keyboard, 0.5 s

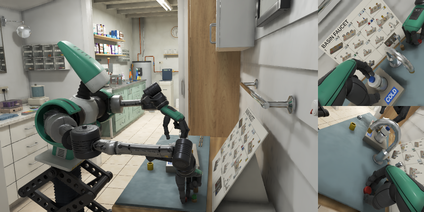R 73 445 799, 0 100 3, 27 -2 96, 19, tips 15 29 125, 24 62 126, 6 64 126, -10 40 66, -21 39 60. L 60 319 1062, 1 100 0, -92 1 40, 44, tips 15 -17 124, 24 -76 125, 7 -77 125, -10 -40 65, -22 -39 57. Base. Camera 470, 0 17 99, 100 2 0

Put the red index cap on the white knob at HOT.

R> f1 x18 thumb 0 8 -2 index 0 -6 -1 middle 0 -4 -1 ring 0 0 -2 little 0 1 -2 L> a104 f33 w1 k1 q4 l1 x1 ring 0 0 1 little 1 0 2
